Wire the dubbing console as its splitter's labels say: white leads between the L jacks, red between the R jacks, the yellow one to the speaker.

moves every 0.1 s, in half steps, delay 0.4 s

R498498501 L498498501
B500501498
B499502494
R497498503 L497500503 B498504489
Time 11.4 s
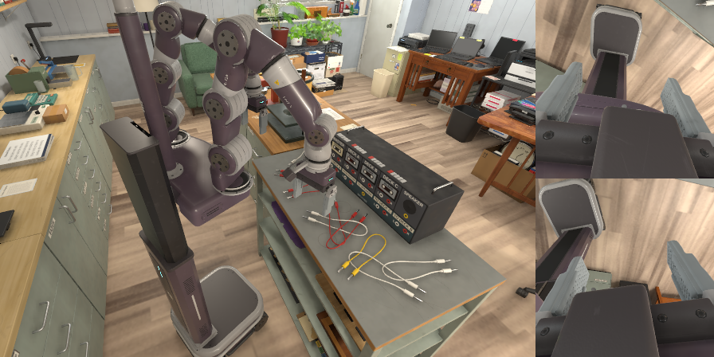C538 R531637395501600500570499428094e483534418 L485627489500600500569500428094e425535491

B497507483
B496510477
B496511472
B495513466
B494516461
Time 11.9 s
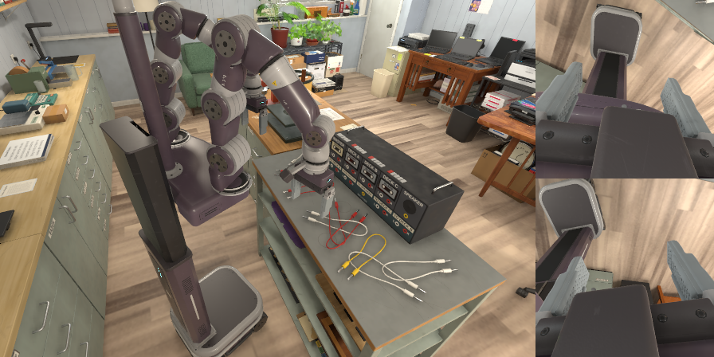C538 R528637392500600500567499426094e480534417 L485627488500600500567500426094e425535492

B493518456
B492520451
B492522446
B492523441
B491525437
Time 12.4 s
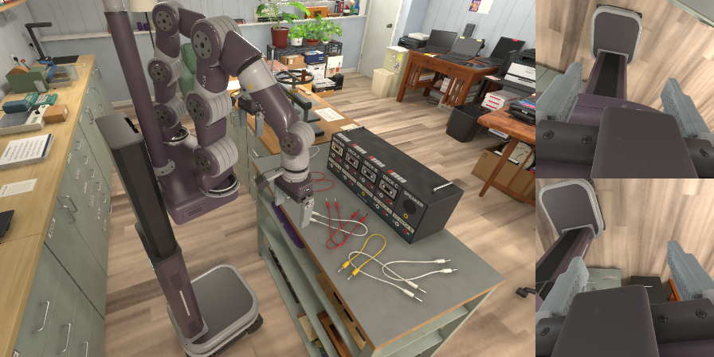C538 R512637383500600500557500418094e468534414 L483627484500600500556500417094e423535496

B490526434
B490528431
B490530427
B489531424
B489531422
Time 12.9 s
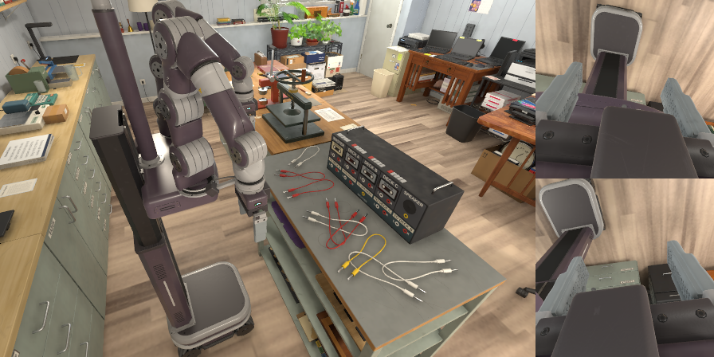C538 R483637372500600500537499407094e448534413 L477627477500600500536500407094e422535502

B489532420
B489533419
B488534417
B488534415
B488535414
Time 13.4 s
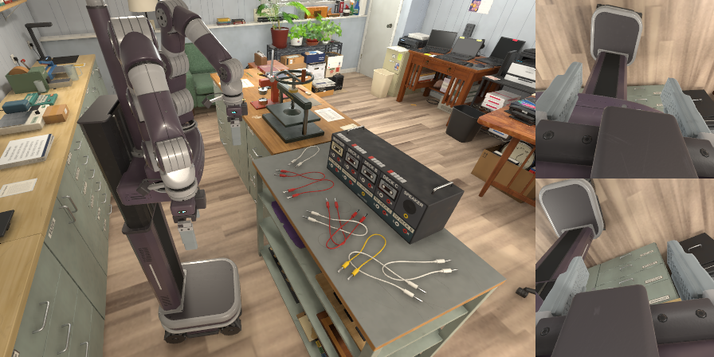C538 R443637369500600499509499400094e421534418 L468627471500600500508500400094e423535511

B488535413
B489535415
B489535414
B489534416
B488533417
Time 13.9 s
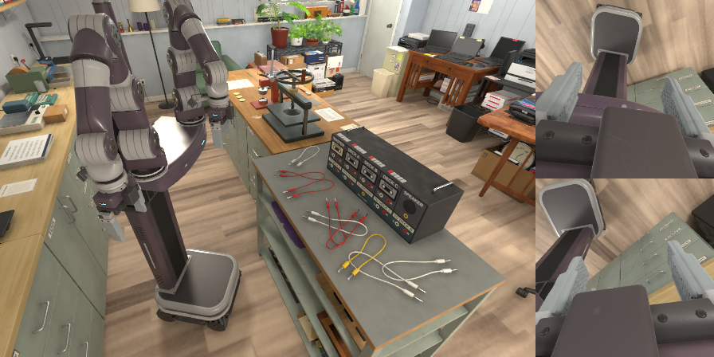C538 R401637378500600499477499403094e395534431 L456627467500600500476500403094e426535519

B488533419
B489532422
B490531424
B490530425
B490529428
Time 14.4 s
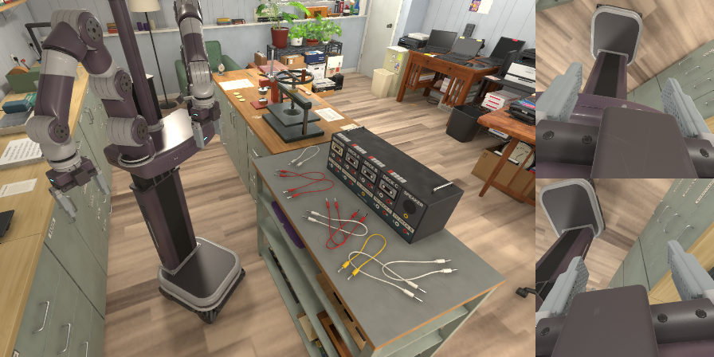C538 R364637400500600499447500415094e375534452 L444627467500600500447500415094e432535526

B490527432
B490526436
B491524440
B492522444
B493520450
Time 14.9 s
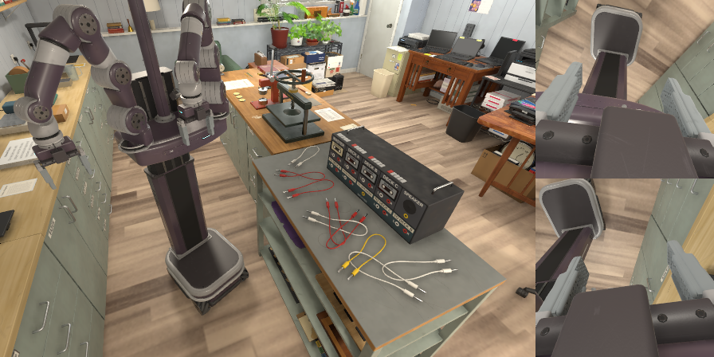C538 R339637428500600499426499433094e364534475 L435627470500600500425500433094e439535530

B493519454
B494517458
B494514463
B495512469
B496510475
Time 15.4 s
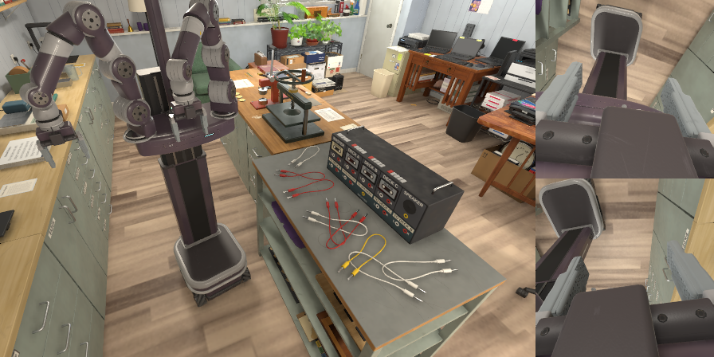C538 R326637452500600499414499449094e360534493 L428627474500600500413500450094e445535532

B497508481
B498505486
B499503491
hold
hold
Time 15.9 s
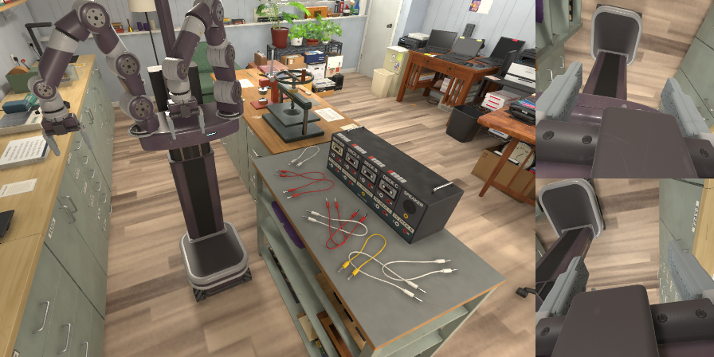C538 R321637467500600499409499459094e359534503 L425627477500600500408500460094e448535533

L525512508500510500491
L555528518500520500473
L582544527500530500500
L602554532500538500484
L612558536500542500500
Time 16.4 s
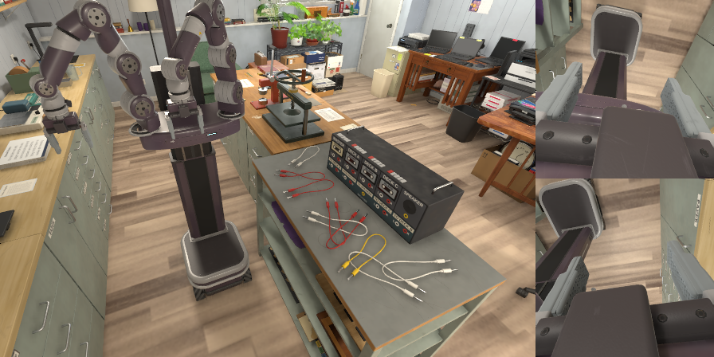C538 R320637468500600500408499460094e359534505 L426628478500600500407500464085e449535533

L611558534500542500487
L609560532499542498500
L609562532499542496493
L610566532499542496500
L608570530499542498500
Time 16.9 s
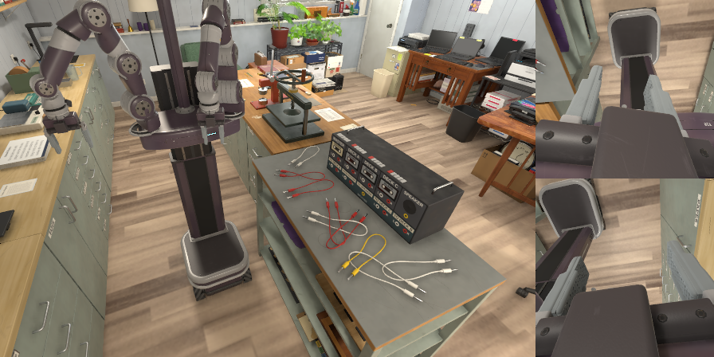C538 R320637468500600500408499460094e359534505 L452642486498600500400498498038e455535534

L608572530499542498500
L605572527499540496500
L605574527499542496500
L603574526499540498500
L603578526496540499500
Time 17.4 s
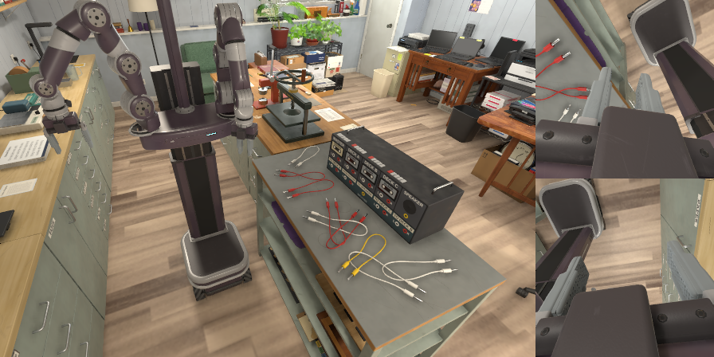C538 R320637468500600500408500460094e359534505 L481660494498600500407498536031e469541522

L600580522492540502500
L595582519490538507500
L592586518485538513500
L587586515482536517500
L582584513481534520500
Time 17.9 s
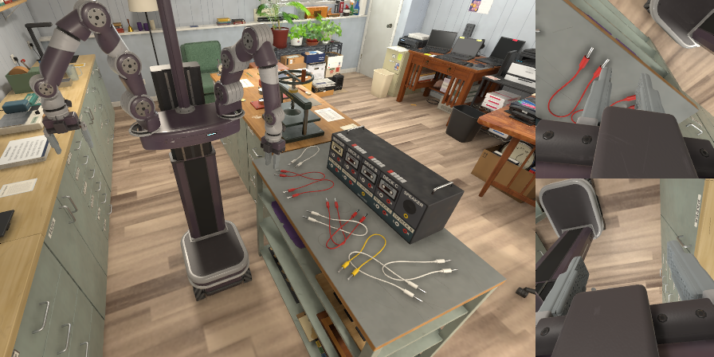C538 R320637468500600500408499460094e359534505 L508681500496600498427499568031e495557516

L567572510484528519500
L550552507490520515500
L526526503494512508500
L506508500
hold
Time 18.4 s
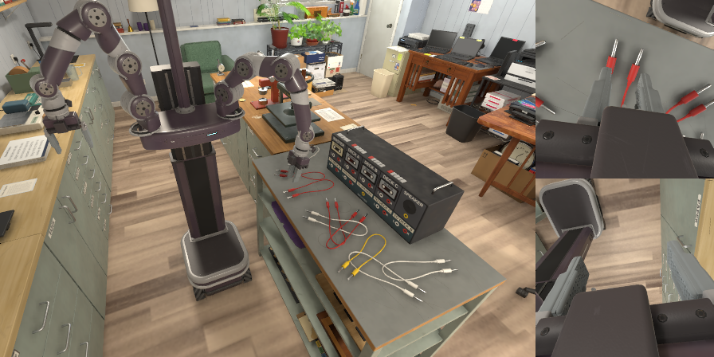C538 R321637468500600500408499460094e359534505 L530704504476596488452499588031e519584523

hold
hold
hold
L495526489494500510500
L488554478490498517500
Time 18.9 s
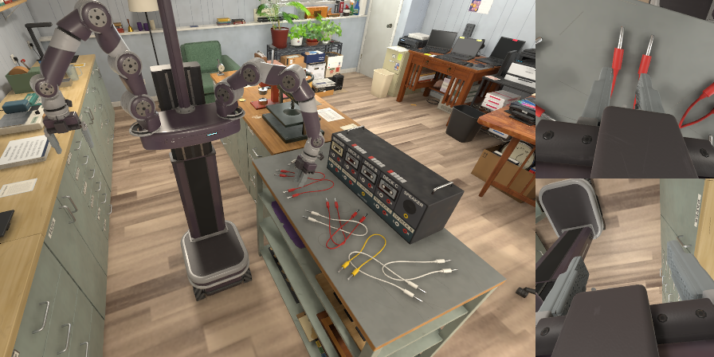C538 R320637468499600500408499460094e359534505 L533707504472595487456500590031e522590524

L489564482492498515500
L495558489494500510500
L496540495
L498520499
L498506501
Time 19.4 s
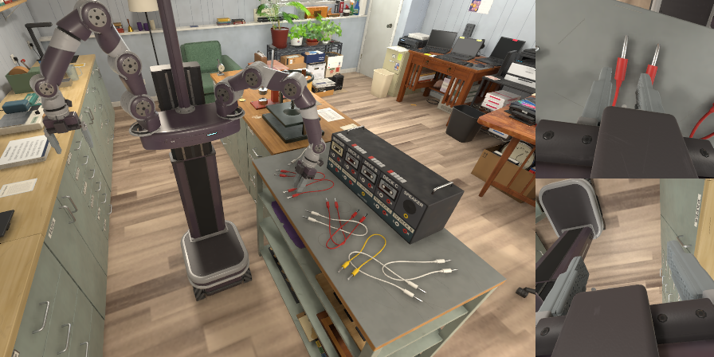C538 R321637468499600500408499460094e359534505 L532717501464591482456500590031e525601523

hold
hold
hold
L498504501500500500469
hold
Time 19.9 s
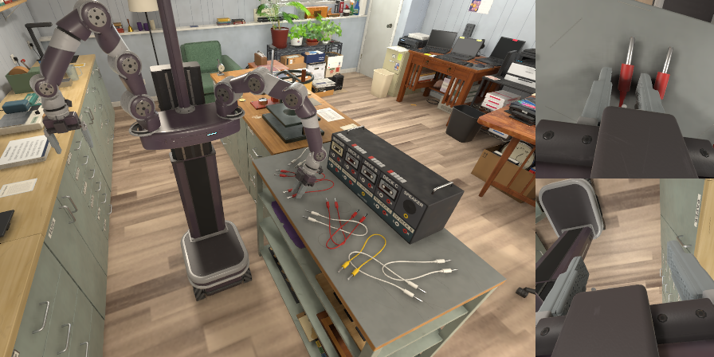C538 R320637468499600500408499460094e359534505 L531722500462591481456500590031e526607523

hold
hold
L498488501500498500500
L498462501
L502430501501486498500
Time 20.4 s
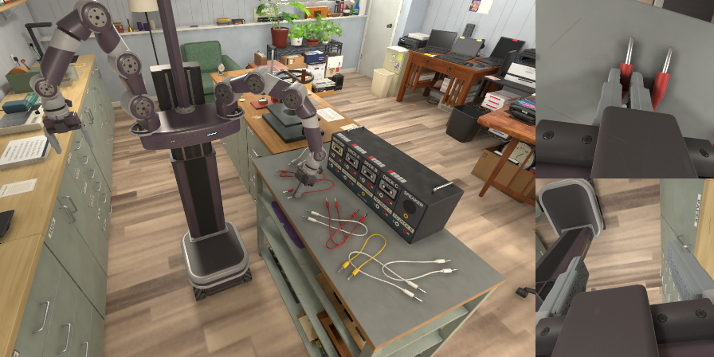C538 R320637469499600500408499460094e359534505 L532722500462591481456500590013e526607523

L503406503503468495500
L503394503504456493500
L505388503507450494500
L506390500509446495500
L506392500509446495500
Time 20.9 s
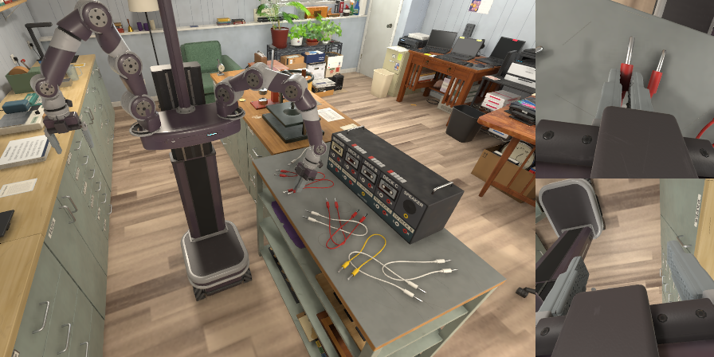C538 R321637468499600500408499460094e359534505 L532709500467592478445500584013e524594525

L507392502511446495500
L507392502512446497500
L509396502510448497500
L511400503510448499500
L518412503511446501500
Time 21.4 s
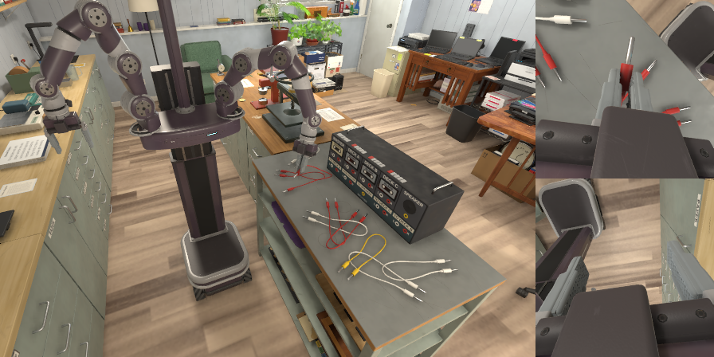C538 R321637468499600500408499460094e359534505 L534680501486595473412501548013e510565530

L528432505509446502500
L543456507506446500500
L557480509502446499500
L563496510500446500500
L565500509502446499500
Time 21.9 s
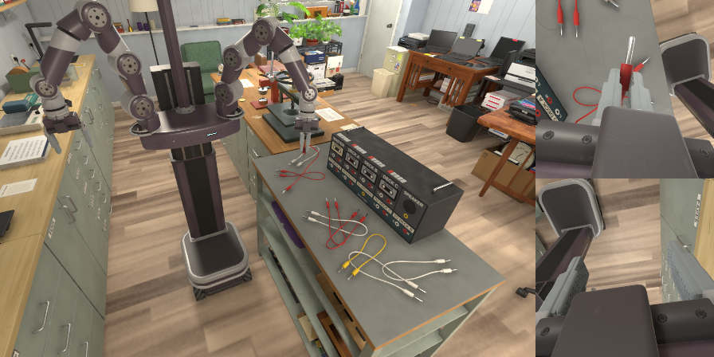C538 R320637468499600500408499460094e359534505 L539656501500598478400500500013e496549534

L565498509502446499500
L565498509500446500500
L563500510499446498500
L561504510499446498500
L552520508499444496500
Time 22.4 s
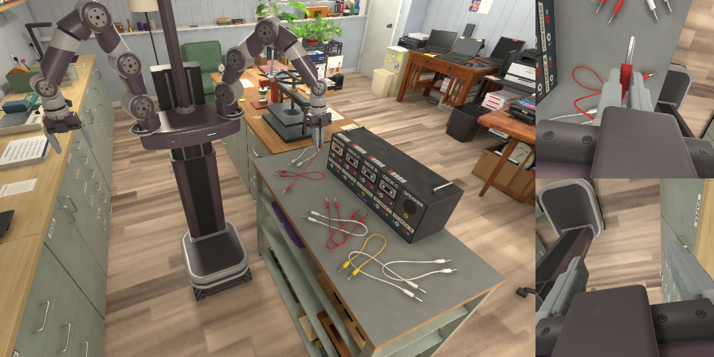C538 R321637468499600500408499460094e359534505 L555654504509598482413499451013e502551533

L537548506498444494500
L524572504497446490500
L515588502496448487500
L511596503496448487500
L507602504498448486500
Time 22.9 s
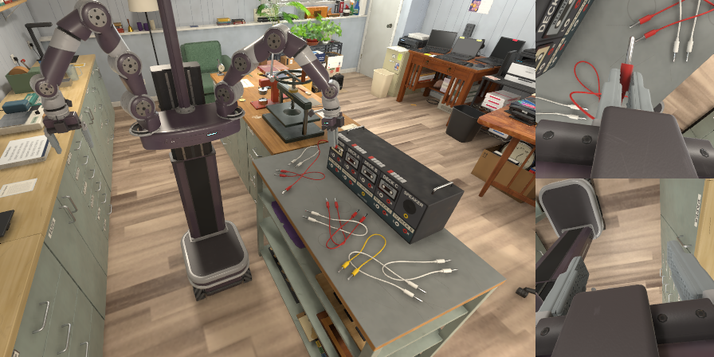C538 R321637468499600500408499460094e359534505 L570659506519598488449500414013e509558531

L507602502500448484500
L506600500500448484500
L504598501500450484500
L505600503502450485500
L505592503503452487500
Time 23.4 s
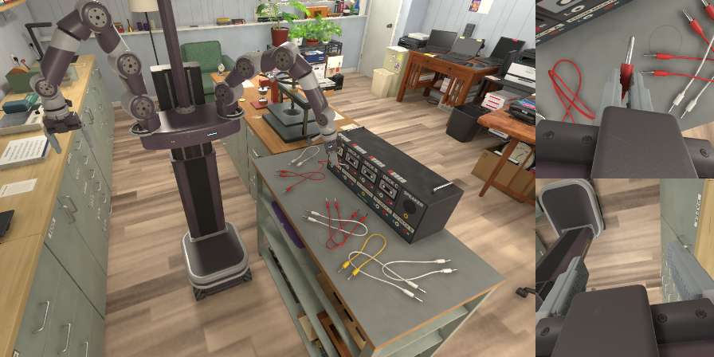C538 R321637468499600500408499460094e359534505 L574685506533594499495501400013e517575524

L502572501501462489500
L500548500502476491500
L498522501501490496500
hold
hold
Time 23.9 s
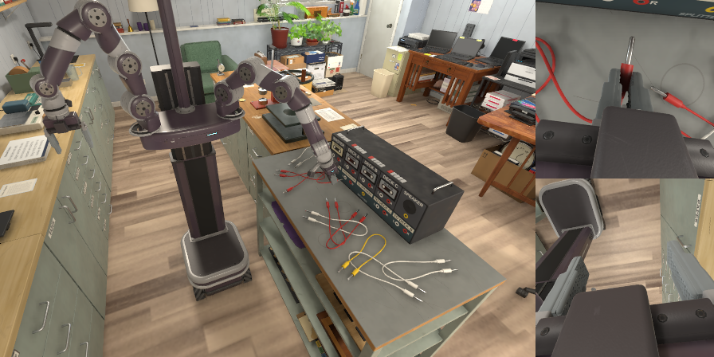C538 R321637468499600500408499460094e359534505 L576710506540590517539500408013e516603518

hold
hold
L519500501
L538500504
L547500506
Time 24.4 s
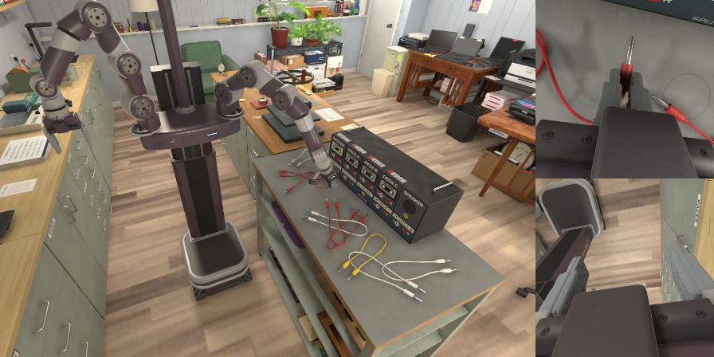C538 R320637468499600500408499460094e359534505 L576713506541589519543500410013e516606517

L547500506499502498500
L539500508
L525498510
L512496507
hold
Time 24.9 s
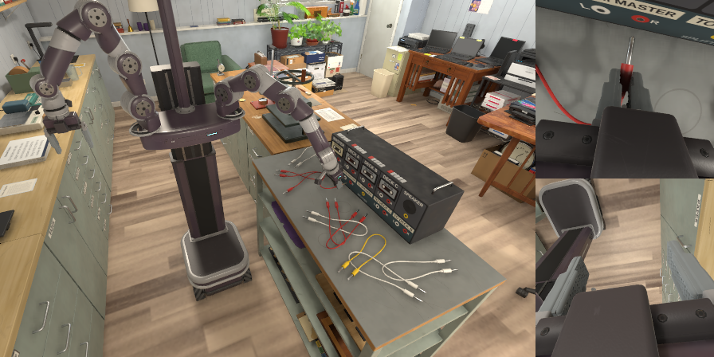C538 R321637468499600500408499460094e359534505 L585714507541589519543500410013e521611518

hold
hold
hold
hold
L498494501
hold
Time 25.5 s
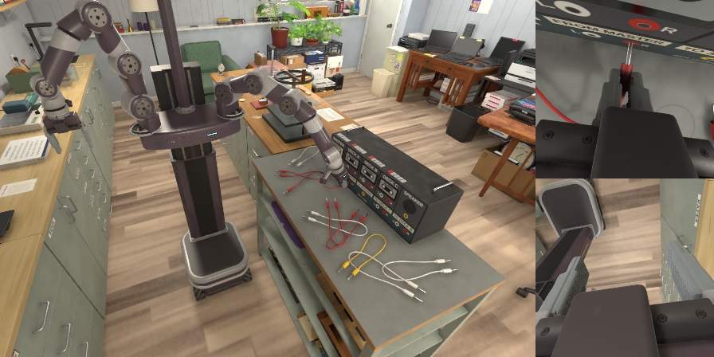C538 R321637468499600500408499460094e359534505 L589714508541589519542500409013e522612519

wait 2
L509494504
L519494509
L525496514
L531498514
L531498516
L533498516501500498500
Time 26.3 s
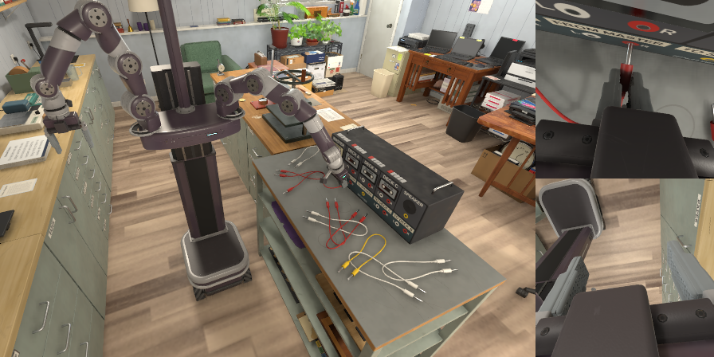C538 R320637468499600500408499460094e359534505 L590714509541589519543500410013e523613520

L524498512
hold
hold
L519498507
L507498502
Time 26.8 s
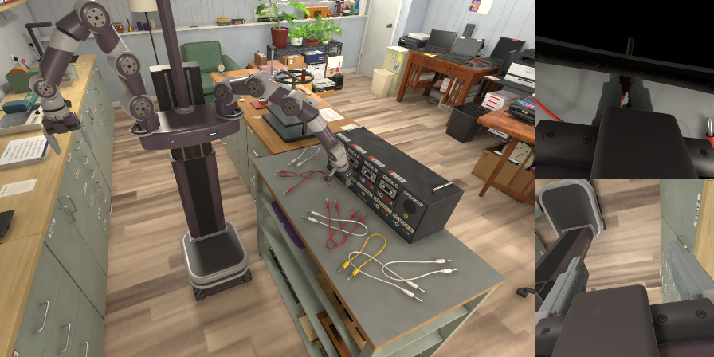C538 R320637468500600500408500460094e359534505 L595714511539590519542500409013e526615521

L495498497
L493498496
hold
L494498500
hold
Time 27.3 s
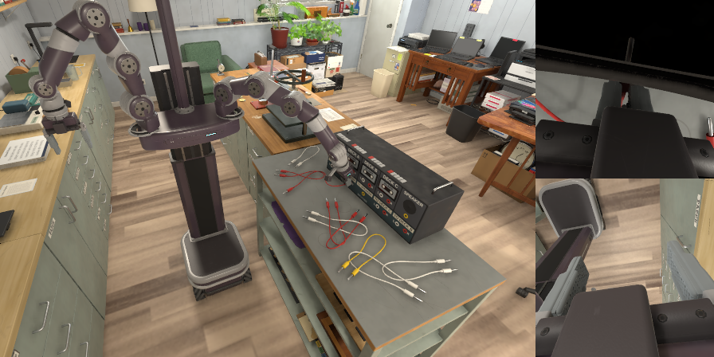C538 R320637468499600500408499460094e359534505 L595714511540590519542500409013e525614521

L494498500500500500514
hold
L493498498
hold
L496494501
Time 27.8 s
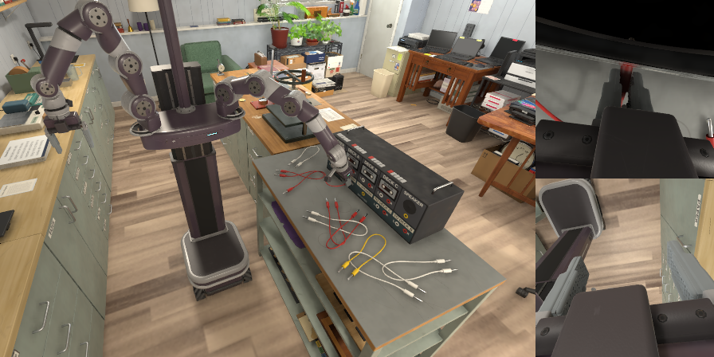C538 R321637468499600500408499460094e359534505 L595714511541589519542500409013e525614521

L489476497500502500500
L479452493499506504500
L474438495495520514500
L470434498492536523503
L473438501493544527500
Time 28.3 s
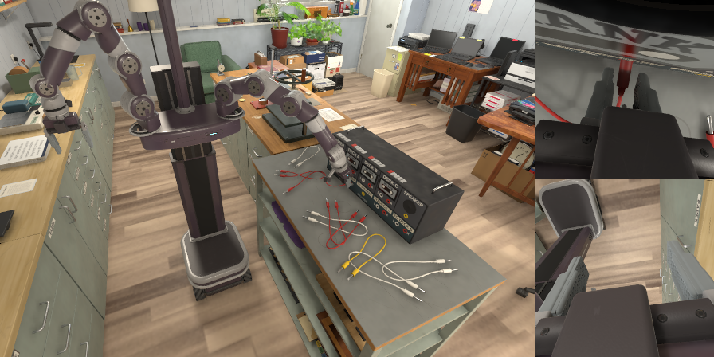C538 R321637468499600500408499460094e359534505 L593713510541589519542500409027e524612520

L474446503495548526500
L469456502496550522500
L463468500498552517500
L457480502501554510500
L452490501500554506500
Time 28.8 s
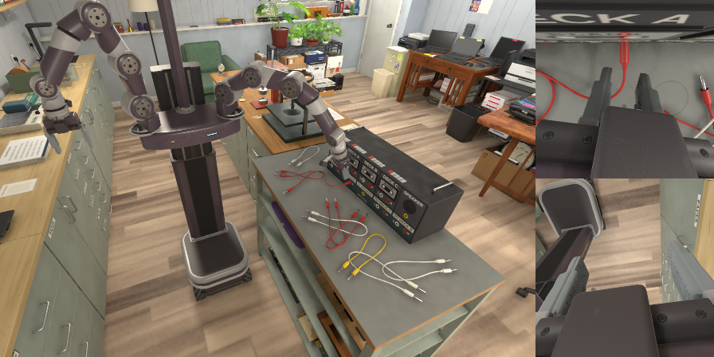C538 R320637468499600500408499460094e359534505 L587697509530595505516501401030e524591525

L449496502499554504500
L449498504501554502500
L451500503500552500500
L451500501498554501500
L451498501498554501500
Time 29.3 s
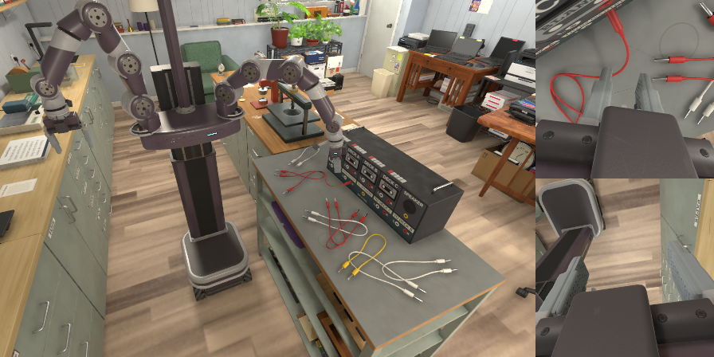C538 R321637468499600500408499460094e359534505 L577691509520598493467500406030e522581529

L451498501500554500500
L451498501500554500500
L451498501500556500500
L451498503500554500500
L451500503501554502500
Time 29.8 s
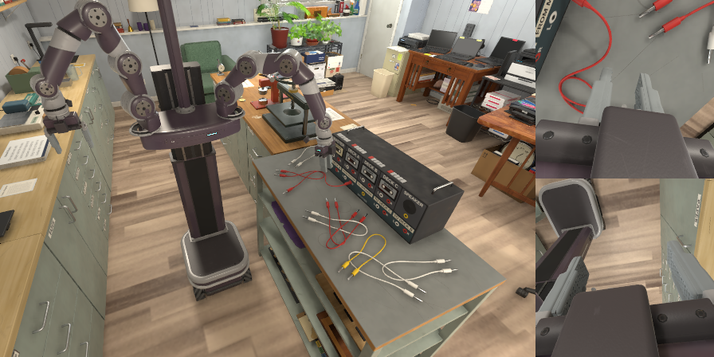C538 R321637468499600500408499460094e359534505 L564691510514598484426500433030e518577532

L451500503501554502500
L451498503498554501500
L451498501498554501500
L451500503500554500500
L453506503500554500500
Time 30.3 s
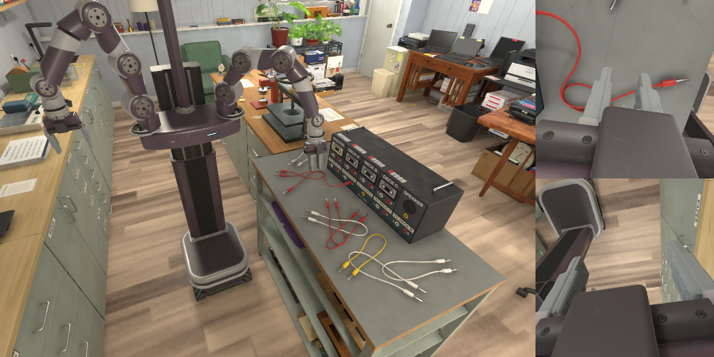C538 R320637468499600500408499460094e359534505 L550691511505598480403500478030e513575534

L455512502498554501500
L461522500496552501500
L467534501493552504500
L469548502491552507500
L474558503491550507500
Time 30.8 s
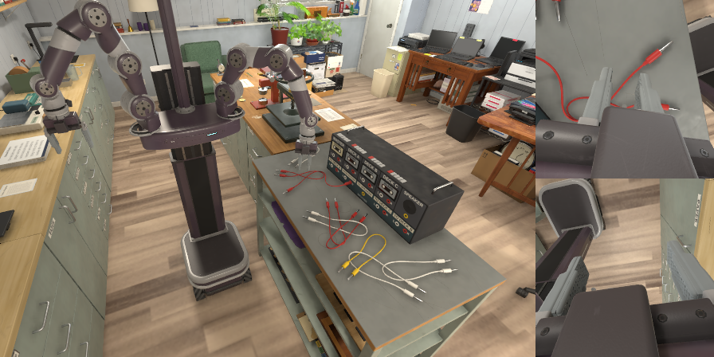C538 R320637468499600500408499460094e359534505 L538692511494598480404500528030e509575534

L482552503493542504500
L488538501495532504500
L492518500497516503500
hold
hold
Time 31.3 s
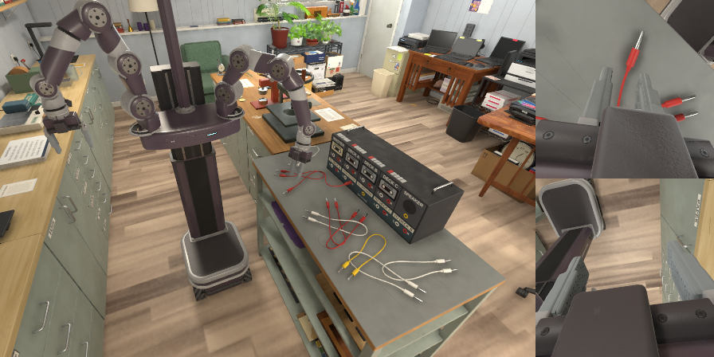C538 R320637468499600500408499460094e359534505 L529704512480596480428499569030e514587533

L492520500495498505500
L485542498489498511500
L487556497489500511500
L491558498492500508500
L493544498495500505500
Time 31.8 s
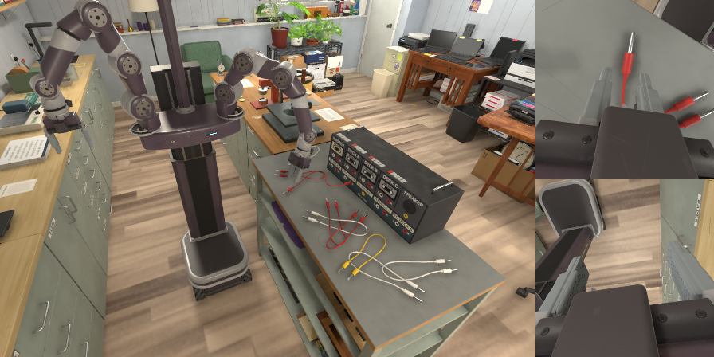C538 R320637468499600500408499460094e359534505 L528708511476595479435500576030e515592533

L496524499
hold
hold
hold
hold
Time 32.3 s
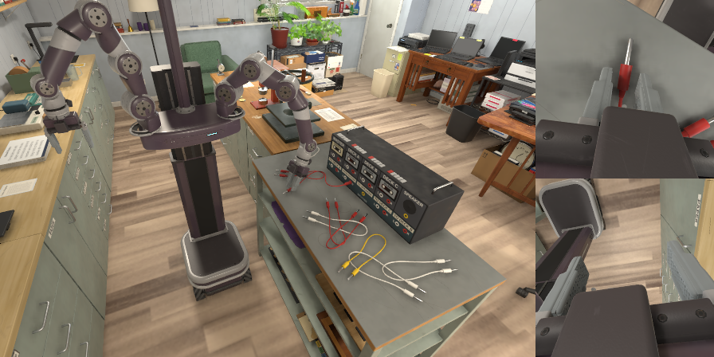C538 R321637468499600500408499460094e359534505 L525721511467590473435499576030e519605534

L500500500500500500471
hold
hold
hold
L500486500500498500500
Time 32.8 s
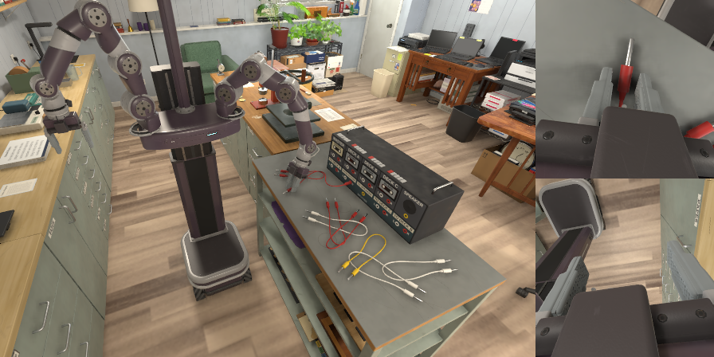C538 R321637468499600500408499460094e359534505 L525722511467591473435500576028e519605534

L500460500
L501430502501486498500
L501406504505470495500
L503392503507456494500
L505388505509450495500
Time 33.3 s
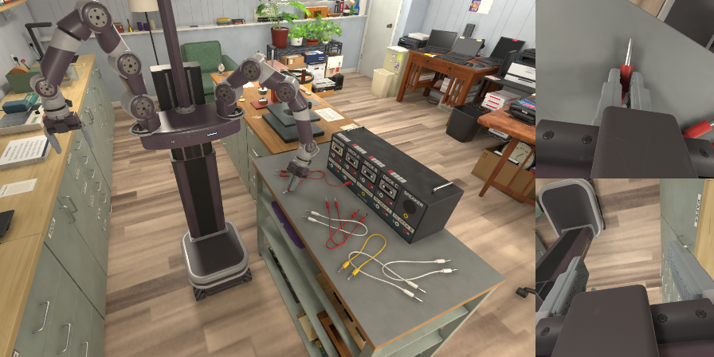C538 R321637468499600500408499460094e359534505 L526718511468591472434500576013e518602535

Re501500502 L507388504512448497500e453392509
L507390502512448499500
L507388502510448499500
L507390504510448499500
L510394506513448501500
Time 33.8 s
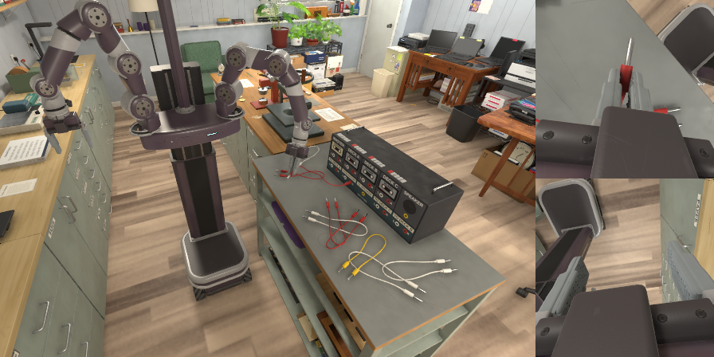C538 R320637469499600500408499460094e359534505 L527691512486594470411501545013e507574538

L512404507511448503500
L522420511509448502500
L535444515507448502500
L548466522505446503500
L557486526502444501500
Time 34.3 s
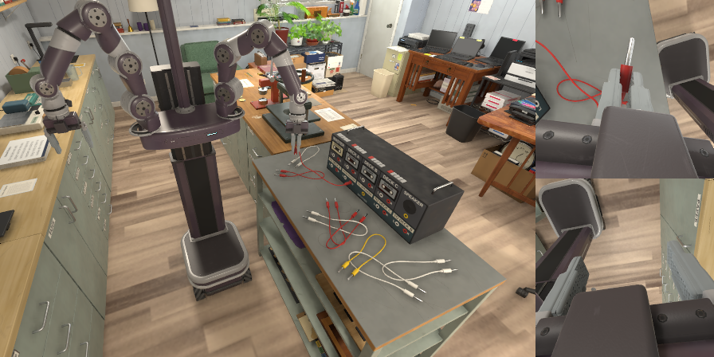C538 R320637468499600500408499460094e359534505 L530662513501597476400500497013e490551540

L564496528502446499500
L564500528502446499500
L562500529502446499500
L562498529501448498500
L560498529501448498500
